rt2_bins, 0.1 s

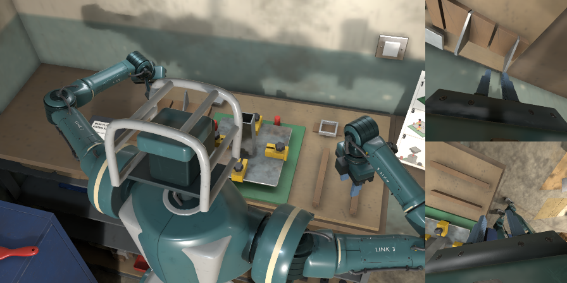R 364 -268 222, 0 0 -100, -70 -71 0, 44. L 570 490 134, 47 12 -87, -37 93 -7, 24. Base. Camera -409 -383 1280, 54 37 -76, 47 -88 -9

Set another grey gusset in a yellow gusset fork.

0 128 128 128 128 128 128 153 128 132 121 131 127 120 200 128 128 128
